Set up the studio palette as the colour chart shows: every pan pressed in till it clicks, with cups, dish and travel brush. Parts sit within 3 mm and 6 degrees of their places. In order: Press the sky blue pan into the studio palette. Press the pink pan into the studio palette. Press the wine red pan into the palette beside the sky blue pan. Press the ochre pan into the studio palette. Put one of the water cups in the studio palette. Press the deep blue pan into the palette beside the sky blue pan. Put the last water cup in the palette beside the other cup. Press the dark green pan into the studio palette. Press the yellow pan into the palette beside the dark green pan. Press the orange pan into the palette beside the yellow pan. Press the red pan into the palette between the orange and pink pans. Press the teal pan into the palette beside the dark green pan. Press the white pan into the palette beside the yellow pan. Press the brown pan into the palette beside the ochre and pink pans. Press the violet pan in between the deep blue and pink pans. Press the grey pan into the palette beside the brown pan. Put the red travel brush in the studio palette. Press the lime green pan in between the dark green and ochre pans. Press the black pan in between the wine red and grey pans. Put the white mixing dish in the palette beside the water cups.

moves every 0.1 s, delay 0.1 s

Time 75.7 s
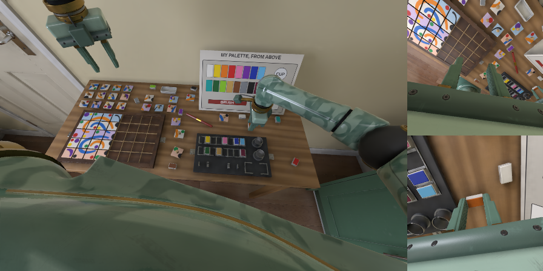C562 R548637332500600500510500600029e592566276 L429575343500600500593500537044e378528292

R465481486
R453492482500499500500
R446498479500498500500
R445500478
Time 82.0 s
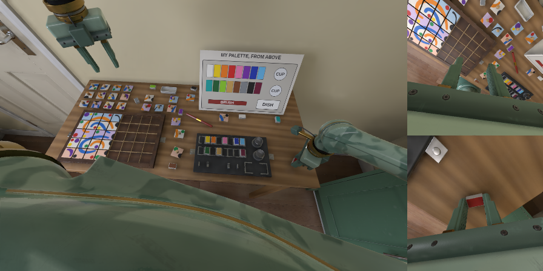C562 R590644294500600500558500581029e627561238 L429575343500600500593500537044e378528292

R489473503500498500500
R477472506500495500500
R460481512499491500500e489496530
R446492517499488500500e478503543
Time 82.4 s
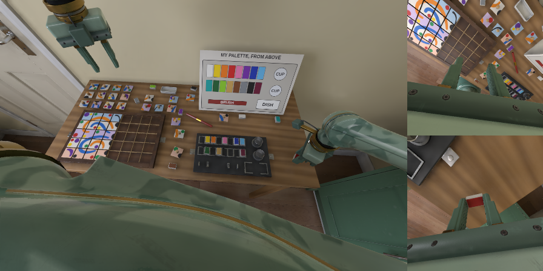C562 R585634295500600501555499583029e627558240 L429575343500600500593500537044e378528292

R438498519500487500500
R436499519500486501500
R436500519500486501500
R437500518501486500500
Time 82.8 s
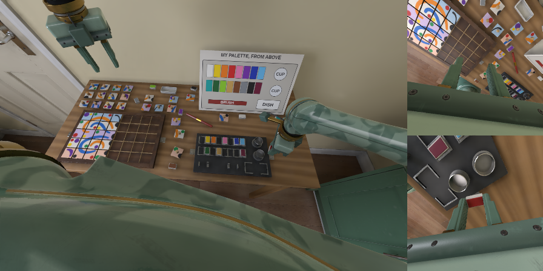C562 R557632304500600499536501593029e611561264 L429575343500600500593500537044e378528292

R437500518501487500500
R437500518501487500500
R440500518501487501500
R446502516501488501500
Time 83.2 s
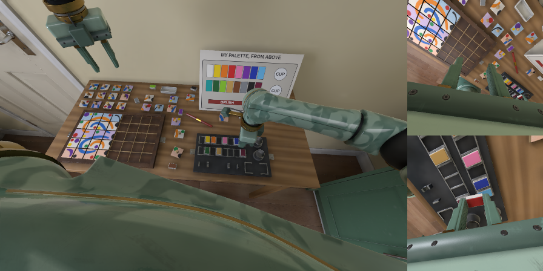C562 R529632311501600499516500599029e589564278 L429575343500600500593500537044e378528292

R462506511500492501500
R479510506501495500500
R493510502
R499508500
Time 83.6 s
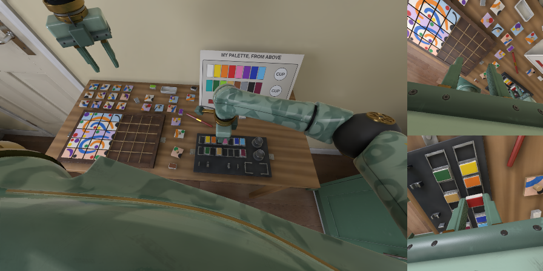C562 R516635315501600500506500600029e578566281 L429575343500600500593500537044e378528292

R501505500
hold
hold
hold
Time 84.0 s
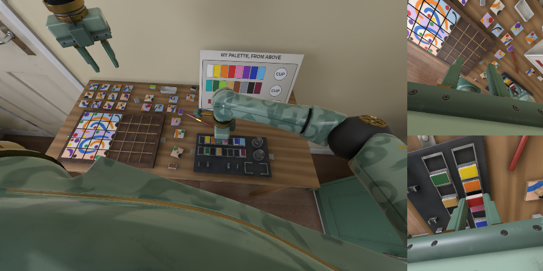C562 R515637316500600500505500600029e577568281 L429575343500600500593500537044e378528292

hold
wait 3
R501505500
R501511499
R500512499
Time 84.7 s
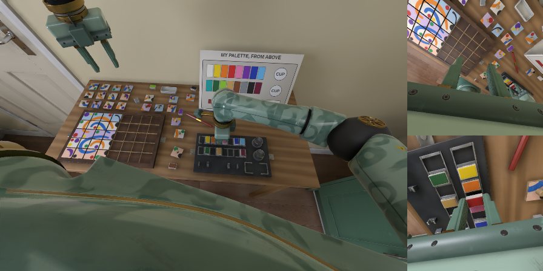C562 R515640316500600500505500600029e577569280 L429575343500600500593500537044e378528292

R500511500
R500510500
R500509500
R501504500
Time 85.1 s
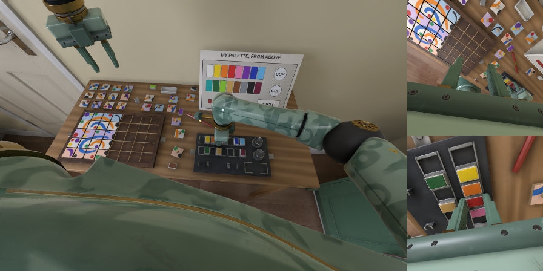C562 R515642316500600501505499600029e576570281 L429575343500600500593500537044e378529293

R501499500
R500497500
hold
hold
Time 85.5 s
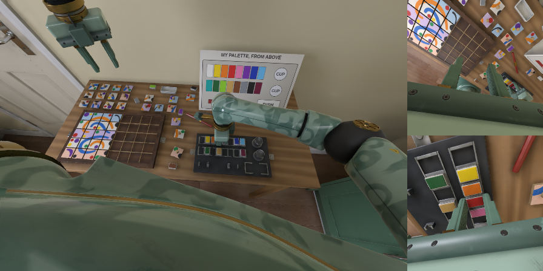C562 R515642315500600500505500600029e576570280 L429575342500600500593500537044e378528292

hold
R500497500500500500510
R500497500500501500508
hold
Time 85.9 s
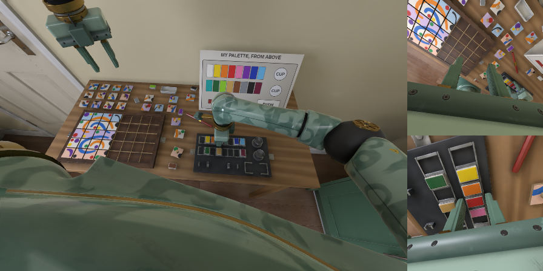C562 R515641316500600500505500600039e576570280 L429575343500600500593500537044e378528292

hold
hold
R501494499
R502488500
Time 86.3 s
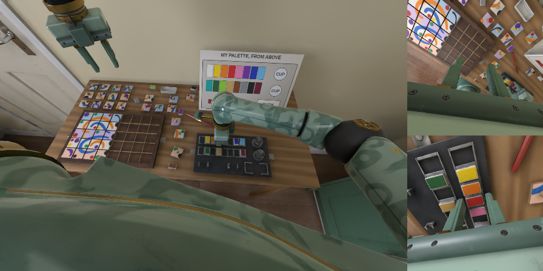C562 R515640315500600500506500600037e577569280 L429575343500600500593500537044e378528292

R511484504
R523483509
R540488516
R555495522
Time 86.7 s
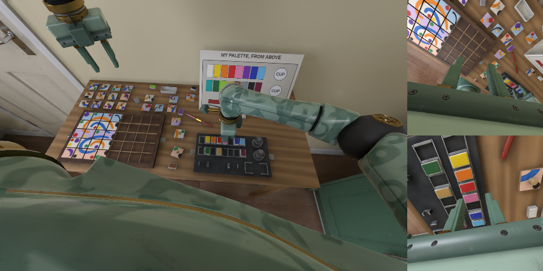C562 R525634320500600500506499600037e584565280 L429575343500600500593500537044e378528292

R563499525
R564500526
R564500525500501500500
R564500525
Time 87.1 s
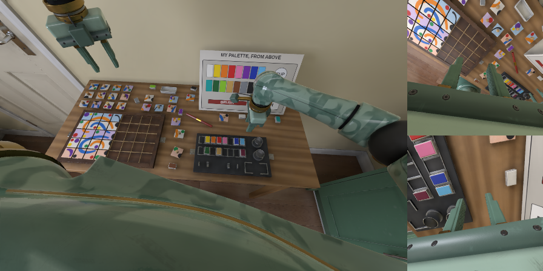C562 R552634331500600500506500600037e595563275 L429575343500600500593500537044e378528292

R564500525
R562502525500501499500
R553505521
R539508516
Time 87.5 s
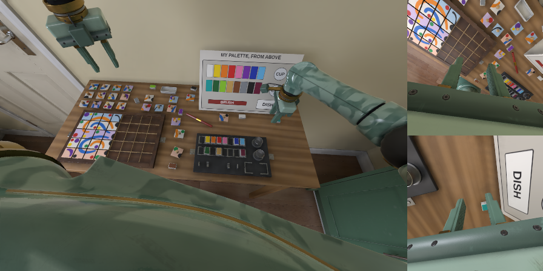C562 R578635342500600499508501600037e596563274 L429575343500600500593500537044e378528292

R522509509
R508508503
hold
R499501500
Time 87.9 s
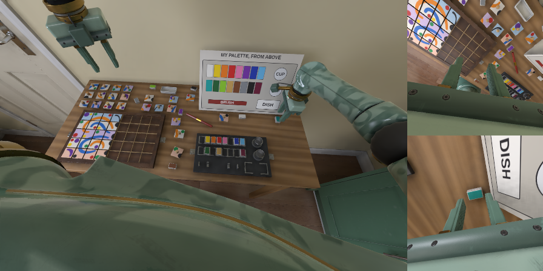C562 R584638345500600500508500600037e594564276 L429575343500600500593500537044e378528292

R499500500500500500500
hold
hold
R500505500
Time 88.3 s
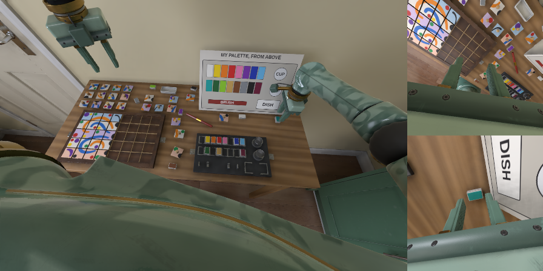C562 R584638345500600500508500600037e594564276 L429575343500600500593500537044e378528292

R500511500
R500513500
R500512500
R500508500
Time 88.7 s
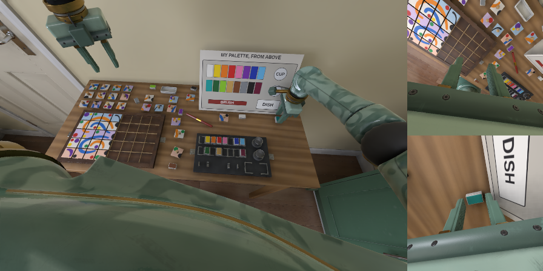C562 R584644345500600500508500600037e590566276 L429575343500600500593500537044e378528292

R500504499500500500463
hold
hold
hold
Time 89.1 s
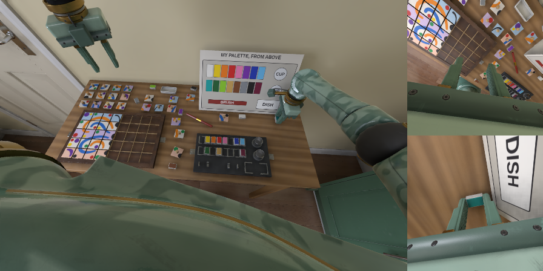C562 R584645345500600500508500600029e589567277 L429575343500600500593500537044e378528292

R500498500
R500489500
R498479499
R490473495
R477472490500500500500
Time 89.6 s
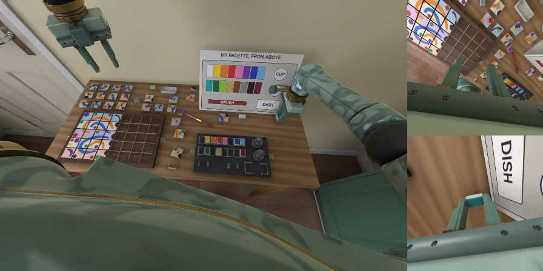C562 R582637344500600500508500600029e595564275 L429575343500600500593500537044e378528292

R460481482e514492495
R446492475
R439499471
R436500471499499501500
